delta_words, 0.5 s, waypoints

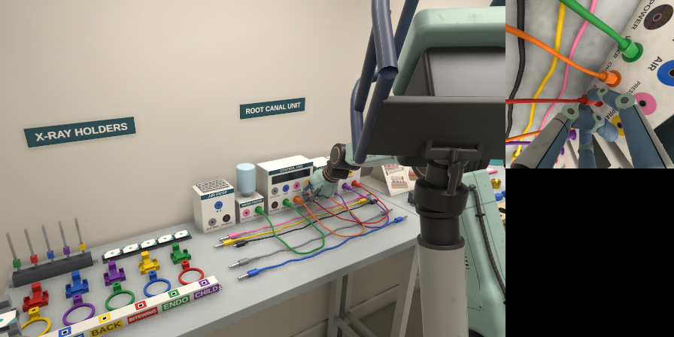R 193 511 1046, -28 78 56, -36 -62 69, 20, tips 0 28 102, 12 -3 143, -13 -2 144. Base. Camera 553, -1 36 93, 100 2 0

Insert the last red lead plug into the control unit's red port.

R left 4 down 1 away 8 tipaway 3 tipright 6 close 15t500500500i483500491m518501492 B500500500
